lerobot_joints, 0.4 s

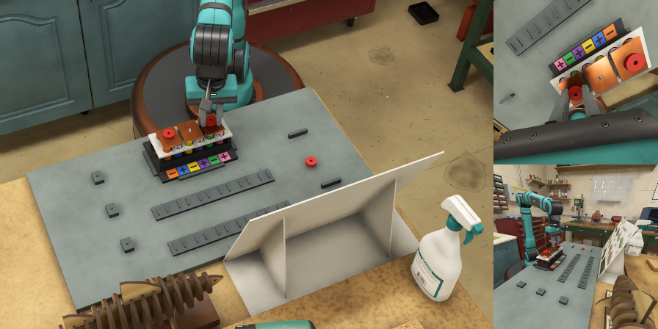R joints 19 -3 102 0 81 170, 595 -180 109, 0 0 -100, -15 -99 0, 24. Base. Camera 1774 -478 1411, -61 20 -77, 26 96 5
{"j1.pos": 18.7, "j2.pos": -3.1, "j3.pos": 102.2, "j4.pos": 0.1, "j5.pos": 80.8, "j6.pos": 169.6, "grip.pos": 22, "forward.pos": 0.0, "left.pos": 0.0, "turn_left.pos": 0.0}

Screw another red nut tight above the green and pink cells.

{"j1.pos": 18.6, "j2.pos": -3.1, "j3.pos": 102.2, "j4.pos": 0.0, "j5.pos": 80.7, "j6.pos": 129.6, "grip.pos": 36, "forward.pos": -0.1, "left.pos": 0.0, "turn_left.pos": 0.0}
